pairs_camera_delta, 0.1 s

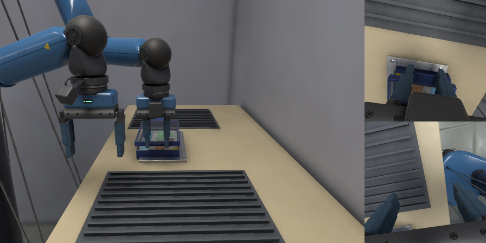R -179 58 581, -1 96 28, -100 0 -4, 91. L -66 53 735, -1 96 29, -100 0 -4, 39. Base. Camera 317, 1 -96 -29

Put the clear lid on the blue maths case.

R: position x=+0 y=+0 z=+0 | L: position x=+0 y=+8 z=+2 rotation rx=+0.1 ry=+0.0 rz=+0.0 grip=-10 | base forward=+0 left=+0 turn_left=+0.0
